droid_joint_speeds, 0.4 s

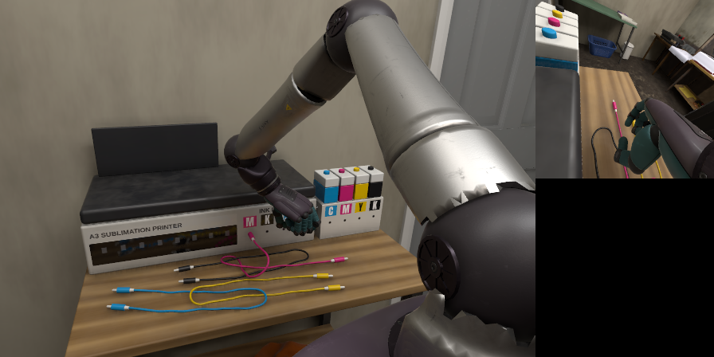R joints 19 61 26 76 125 -81 -11, 563 -147 881, 14 -15 -98, -75 -66 0, 10, tips 17 29 106, 17 65 108, 6 43 74, -10 41 66, -22 39 59. Torso joints 725. Base. Camera -62 277 1296, 82 -45 -35, -48 -88 2

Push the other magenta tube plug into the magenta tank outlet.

[0.20, 0.04, -0.07, -0.08, 0.26, -0.11, 0.32, 0.90, 0.000, 0.000, 0.000, 0.000, 0.000, 0.000, 0.000, 0.000, 0.000, 0.000, 0.000, 0.000, 0.000, 0.000, 0.000, 0.000, 0.000, 0.000, 0.000]
